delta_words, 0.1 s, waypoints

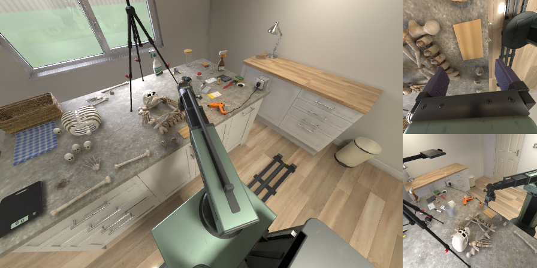R -97 590 687, 0 100 0, 62 0 -78, 94. Base. Camera 1680, 0 76 65, 100 0 0

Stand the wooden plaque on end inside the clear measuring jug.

R down 28 tipaway 0
